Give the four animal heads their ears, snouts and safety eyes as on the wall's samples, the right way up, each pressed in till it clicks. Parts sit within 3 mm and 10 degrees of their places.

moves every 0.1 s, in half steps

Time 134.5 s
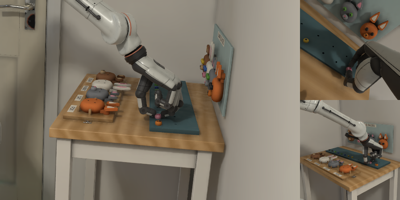C516 R515614599500600500600500504001t525549655i526582657m509561597r486557586l470556578e392505614

R498476500m500500496r500501496l500501497
R498468500
R494456506m500501497r499502498l500501498
R485448519500500502500
R467450541
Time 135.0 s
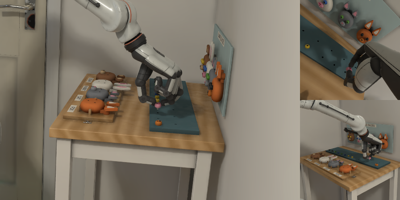C516 R514604600500600500600500504002t524549655i526582657m509562592r486559582l469558574e387503616

R452460564
R441476576500502502500
R437488582
R437496584
R437498584500500504500
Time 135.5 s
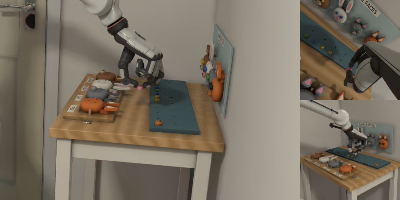C516 R499598620500600500600500503002t524549655i526582657m509562591r486559582l469558574e369499622

R435500584
R437500582
R435500584
R435500584
R435500584502500504500
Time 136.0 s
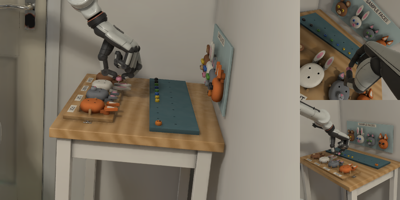C516 R481598643499600499600501502002t524549655i526582657m509562591r486559582l469558574e353498622

R439500582
R441504580502500504500
R446506572
R458512555502500504500
R471514537
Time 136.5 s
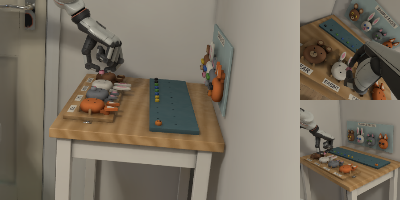C516 R466599663498600499600502501002t524549655i526582657m509562591r486559582l469558574e346499617

R487510518
hold
hold
R500500498500500502500
hold
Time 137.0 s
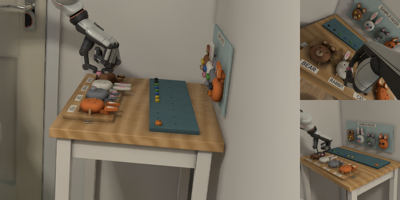C516 R464601665496600500600504501002t524549655i526582657m509562591r486559582l469558574e347499617

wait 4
R500500498
hold
hold
hold
R500510500498498496500
R500520500498498492500
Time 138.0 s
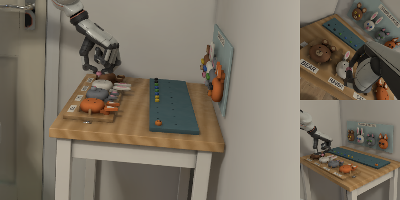C516 R465602665497600499600503502002t524549655i526582657m509562591r486559582l469558574e347499617

R500518502498498492500
R498512500
R498510500
R500510500
R500506500
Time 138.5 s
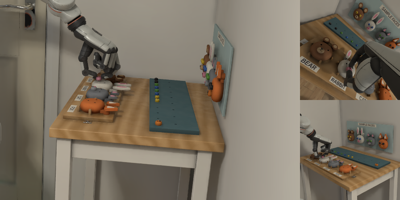C516 R465606666500600498600500503002t524549655i526582657m509562591r486559582l469558574e348499618

R500502502
hold
hold
hold
R500502498500504500500t502511494i501490495m500500502r500500501l501500501
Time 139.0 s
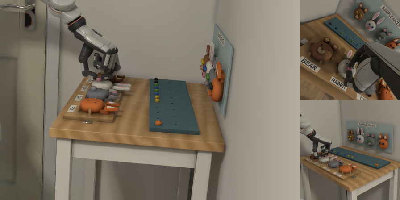C516 R465606666500600498600500502002t524549655i526582657m509562591r486559582l469558574e348499618

R500506498500506500500t503521489i503481489
R498514500t504526485i505476485m500501500r500501500
R498522500t505529483i506474483m500501498r500501498l500500499
R498532500500500502500t505530482i506472482m500501497r500501497l500501498
R498540500t504530484i506472482r500501497l500501498
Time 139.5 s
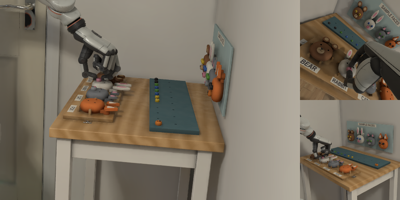C516 R465608666501600499600499500003t524548654i526582655m509563590r486560581l469559573e349498618

R498540500
hold
hold
R496518500t502516493i503485493
R496502500t500500501i500499500
R498496500t500499500i500501500
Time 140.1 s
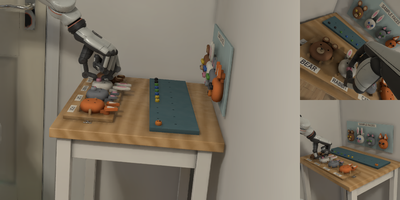C516 R465608666500600499600500500003t524548654i526582656m509564590r486561580l469559573e349499618

R500492498t500498500
R506484488t500497500i500502500
R513476474i499505500m500499504r500499502l500499502
R528478451t500499500i499505501m500499508r500498506l500500504
R542486431m500500508r500499505l500499505
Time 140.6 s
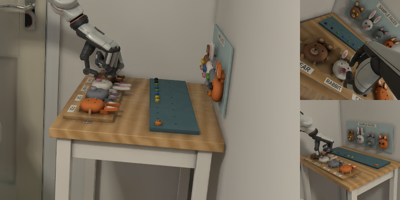C516 R468603660500600498600500500008t524545654i525587656m509562594r486559583l468559575e348499618

R549494416m500500509r500498509l502496506
R553498410i500501500m500499507l502496505
R555498408m500499505r500499506l501498504
R553500408500502498500t501500501m500500503l500500503
R553498408r500500502
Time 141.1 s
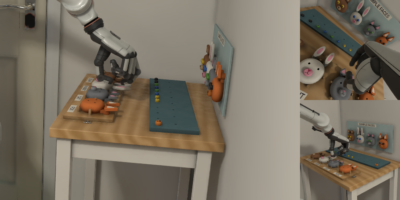C516 R482603637499600499600501500009t524545654i525589656m509561604r486557593l470555583e355498622

R553498408l500500502
R553500408
R553500408
R553500410
R555500408
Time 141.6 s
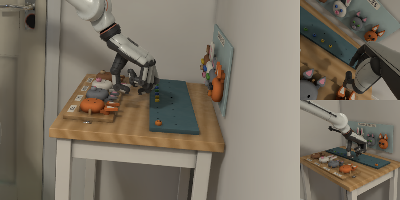C516 R497603612499600500600501500009t525545655i525589656m509562605r486557594l469555585e370499621

R553500408500500498500
R551502410
R547512418
R544520426
R528528451
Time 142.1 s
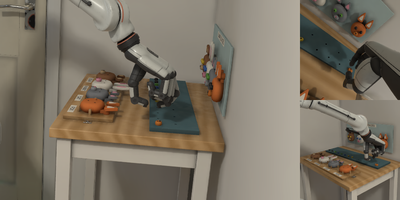C516 R511605589499600500600501500009t525545655i525589656m509562605r486557594l469555585e387503613

R515530473
R506520492
hold
hold
hold
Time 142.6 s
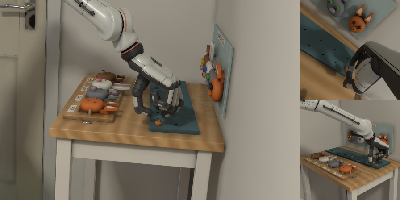C516 R513610585500600500600500500009t525545655i525589656m509562605r486557594l469555585e390505611

R498498500
R502500500
R508506498500498500500
R510512498
R506514500500498500500
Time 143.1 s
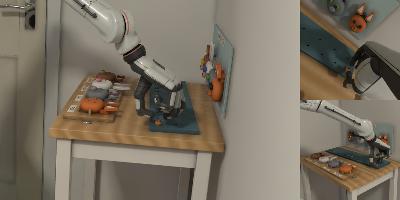C516 R515612585500600500600500501009t525545655i525589656m509562605r486557594l469555585e392506610

R502514500
R500514500
R498512500
hold
hold
hold
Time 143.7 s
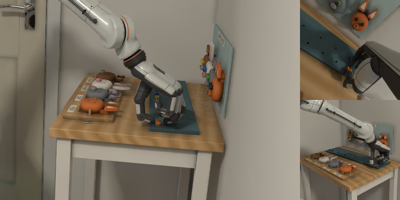C516 R515615585500600500600500502009t525545655i525589656m509562605r486557594l469555585e394507610

hold
hold
R498498502
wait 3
Rt500505499i500495500
hold
R500496502t500504500i501495500
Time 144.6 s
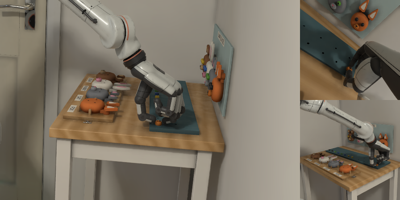C516 R515614585500600500600500502003t525549654i525585657m509562605r486557594l469555585e394507610

Rt500502500i501495500
Rt500502500i501495500
Rt500498500i500499500
R498500500t500501498i500498498m500500499r500500499l501501499
Rt500503498i500497498m500499495r500500496l501501496
R498498500t500503499
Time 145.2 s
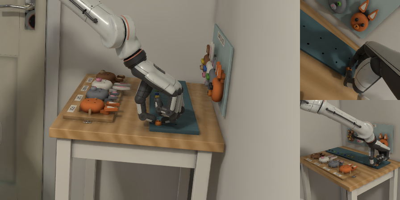C516 R515614585500600500600500502002t524549654i526582656m509562603r486557592l470556583e394507610

R498496500t500504499i500496499m500500495r500500496l501501496
R498492500m500500495r500500496l501501496
R498486500i501496498r500500496
R498478500m500500496r500501496l500501497
R498472500
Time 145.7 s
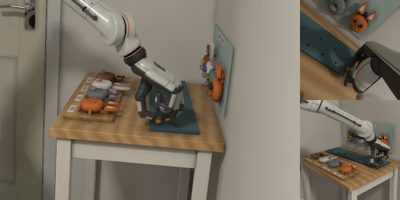C516 R515612585500600500600500502002t524549655i526582657m509561596r486557586l470557577e393506610

R494464502m500501497r499501497l500501497
R488454504500500502500
R470450513m500502498r499502498
R445452522
R423464531500502502500
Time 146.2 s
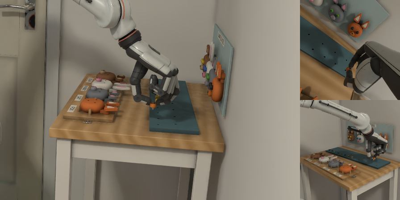C516 R509601588500600500600500501003t524548655i526582657m509563592r486559582l470558574e383502614

R413480535
R407492537500500504500
R407498537
R405500539500500504500
R407500537
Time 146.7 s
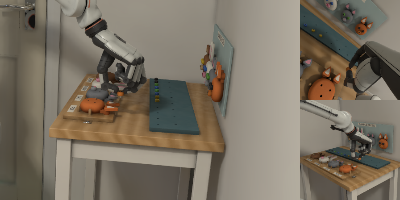C516 R484598597499600499600501500003t524548655i526582657m509564592r486560582l470558574e359498622

R409502537502500506500
R415504533
R429510528500500506500
R449514520
R472512511
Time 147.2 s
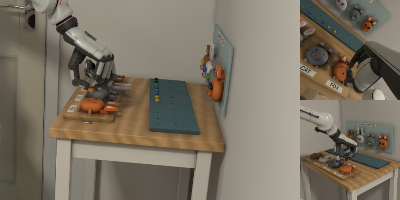C516 R464600605497600499600503500003t524548655i526582657m509564592r486560582l470558574e339500628

R490506504502500504500
hold
R500500500
hold
R500506500500500498500
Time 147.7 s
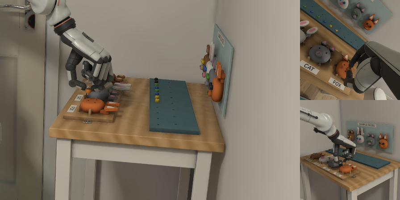C516 R462600606496600500600504500003t524548655i526582657m509564592r486560582l470558574e339500628

R502518500500500496500
R500522500498500494500
R500516500
R500510500
R500512500
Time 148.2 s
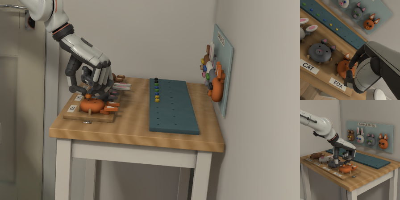C516 R463605606499600499600501500003t524548655i526582657m509564592r486560582l470558574e339500628

R498510500
hold
hold
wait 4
R502500500
hold
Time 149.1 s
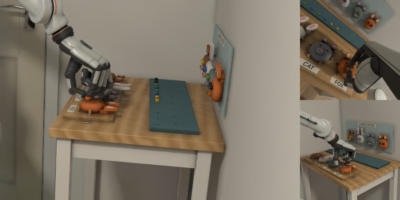C516 R463606606499600499600501499003t524548655i526582657m509564592r486560582l470558574e340500628

hold
hold
R500502500t502512495i502490495m500499502r500500501l500500501
R500506500t503521489i503481489
R500514500t505531483i506472482m500499500r500501500
R498522500i502472481m500501498r500501498l501501499
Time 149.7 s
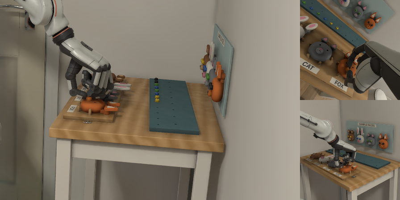C516 R463607606499600499600501499001t522549655i530581657m509562593r486560583l469558575e340500628

R498530500t507531482m500501497r500501497l500501498
R498536500m500501497
R496538498t507532483l500500499
hold
hold
hold
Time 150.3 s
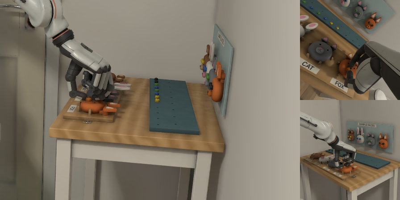C516 R464608606500600499600500500004t522547654i526581655m509564589r486560580l469559573e341500627

R494516500502500504500t503517493i502485493
R494502500t500501500i500499500
R496496498t500499500i501500500
R498492500500500500500t500498500i500501500
R510484508500494500500
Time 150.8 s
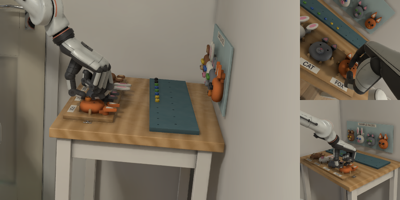C516 R463607606499600499600501501005t522546654i526582656m509564589r486560580l469559573e341500628

R525476517500488500500t501499500i500503500m500499502r500499502l500499502
R547478534500484500500t501501500i499503500m500498507r500498506l500500504
R568486550500484500500t502501500i500503500m500499508l500500505
R582494559502484500500i499502501m500500509l501497507
R586500563502486498500m500500503r500500503
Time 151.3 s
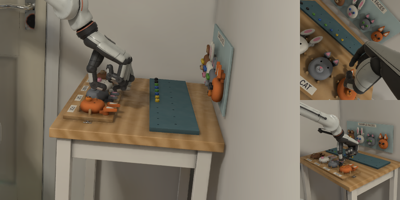C516 R480603618498600499599502515006t524547654i525586656m509562599r486558586l469557580e353498623

R588500567502486498500m500500503l501500503
R586500565502484498500m500500503r500500503l501500503
R588500565504484496500r500500503
R588502565504486496500m499500503r500500503
R582510561502486496500m499500503r500500503l501499501
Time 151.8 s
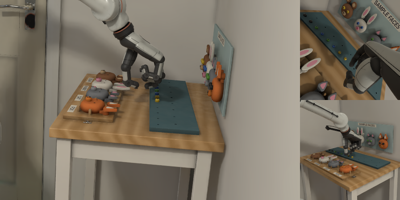C516 R504603636498600499596502529006t524547654i525586657m509562603r486558591l470556584e376500622

R574522555502484496500r500499502
R551530538502484496500r500499502
R529532519504486496500
R510520508504492496500
hold
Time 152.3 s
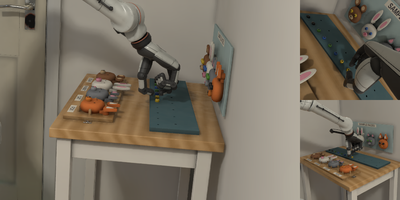C516 R514610643499600500591501540006t524547654i525587657m509561604r486557594l470555585e392505623

hold
hold
hold
hold
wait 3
R502502500
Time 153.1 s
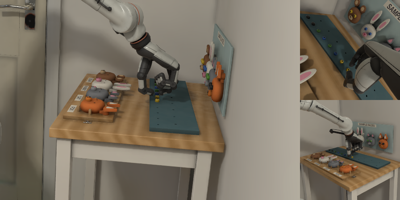C516 R514610643500600500592500540006t524547654i525587657m509561604r486557594l470555585e391504623

R508508502i501500500
R508514502
R504514502
R502514500i499500500
R500512500
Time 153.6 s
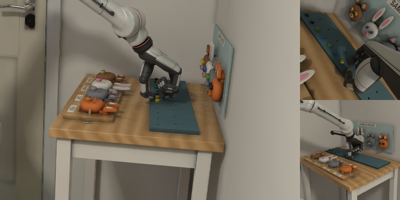C516 R516614643500600500592500540006t524547654i526587657m508562605r486557594l470555585e394506623

R498508500
hold
hold
hold
R498498498t501505501i501494500
hold
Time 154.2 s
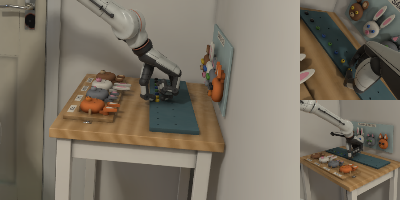C516 R516615643500600500592500540002t524549655i526584657m508562605r486557594l470555585e395506623

Ri500494499
Rt500499500i500494500
hold
Rt500499499i500499499
Rt500503498i500499498m500500499r500500498l500501498
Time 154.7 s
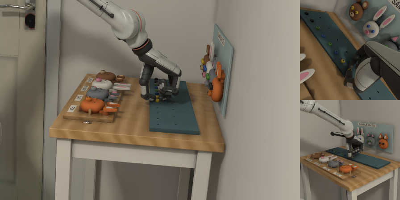C516 R516615643500600500592500540000t524549655i526579657m509561605r486557593l470555585e394506623

Rm500500496r500500496l500501497
R500496500i500498499r500500496l500500496
Rm500500496r500500496l500501496
R498492500m500500496r500501497
R498486498t500503500m500501497r500501497
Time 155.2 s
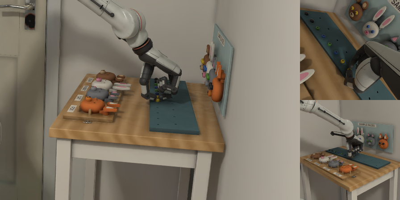C516 R516614643500600500592500540000t524550654i526579656m509562598r486558587l469557579e394506623

R498478498
R498472500
R496464502
R490454508500502500500
R479450523500504500500
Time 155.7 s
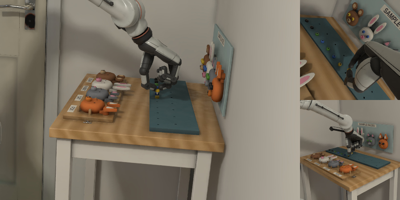C516 R515605645500600500592500539000t524551655i526579656m509562597r486558586l469557579e390504623

R459452543500504500500
R444464558498504500500
R434480566498504500500
R432492570500504502500
R432496572500504502500
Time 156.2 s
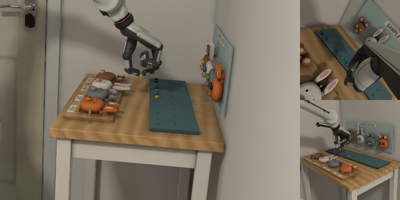C516 R499598662500600500594500535000t524551655i526579656m509562597r486558586l469557579e375500626

R432498572500504500500
R430500572502504500500
R430500572502504502500
R434500570502504502500
R436502568500504502500
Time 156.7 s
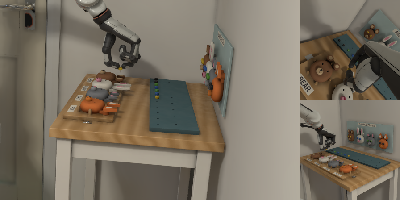C516 R480599681501600500595499531000t524551655i526579656m509562597r486558586l469557579e363498625

R440504564500504502500
R450508554502504502500
R467512535502504502500
R481514519
R492508508
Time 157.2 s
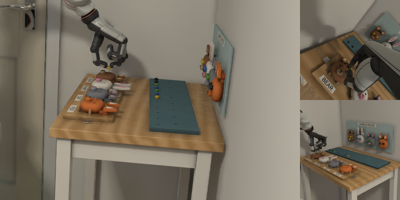C516 R471602692500600499596500528000t524551655i526579656m509562597r486558586l469557579e361498625

hold
hold
hold
R500508496504502504500
R502518494506502508500
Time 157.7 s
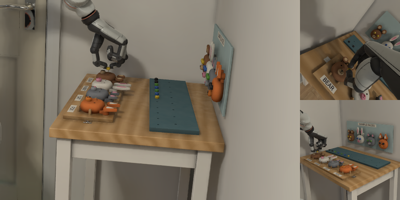C516 R471603692498600502596501527000t524551655i526579656m509562597r486558586l469557579e361498625

R502518496
R500512498
R498510498
R500510498
R502506498
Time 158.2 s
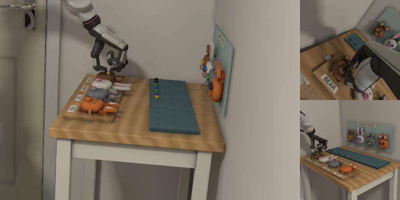C516 R471607692496600503596503527000t524551655i526579656m509562597r486558586l469557579e363498626

R504502498
hold
R500498500
hold
hold
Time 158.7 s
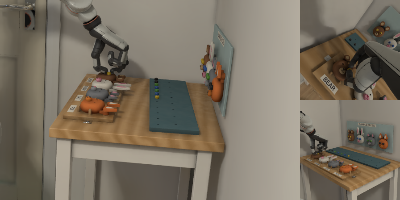C516 R471607692497600503596503527000t524551655i526579656m509562597r486558586l469557579e364498626

R500500498t501502499i500499500
Rt500501500
Rt500499500i500501500
R498496498t500498500
R498488500498498496500t500497500i500503500
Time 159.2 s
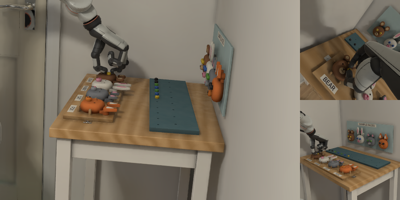C516 R471606692497600502596502527001t524549655i526580657m509563597r486558586l469557579e364498626

R498484502496496492500i499505500m500500502r500500502l500500502
R498488500t500499500m500499504r500500503
Rm500499505l501498504
Rt500501500m500499504r500500503l501499504
Rm500500503r499500503
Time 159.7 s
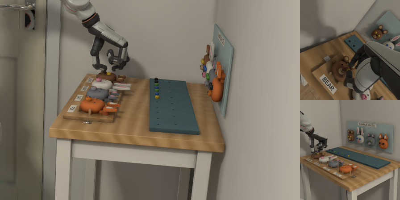C516 R471605692500600501596500529004t524548655i525585657m509561603r486558590l470555583e362498625

Rm500501503r499500503
Rl500500501
R500500498r500499502
hold
R500500498498500500500
hold
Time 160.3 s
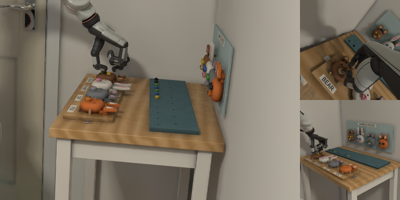C516 R471605692500600500596500529004t524549655i525585657m509562605r486557594l469556585e362498626

R500498498500500500500
hold
R498500498t500505500i501495500
R496500496
Rt500504500i500495500
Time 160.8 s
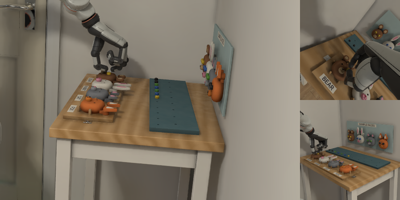C516 R471605691500600500596500529000t524553655i526581657m509562605r486557594l469556585e362498625

Rt500503500i500495500
R500502498t500503500i500495500
R500510498t500504500i501494500
R500516498t500504500
R498524498t501505497i501495497
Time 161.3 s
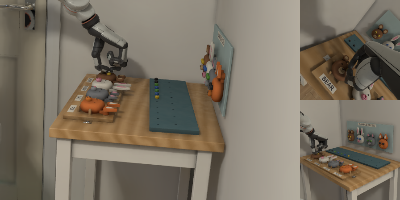C516 R471606691501600500596499529000t524557655i527576657m509562605r486557594l469556585e362498626

R496532498t502516491i503484490m500500496r500501497l501500497
R496534498t504524485i505476484r500500496l501501496
R494534498t504527484i505474483m500500495r500500496
Rt505526485i505476485m500500495r500500496l501501496
Rt505526486i505476486r500500496
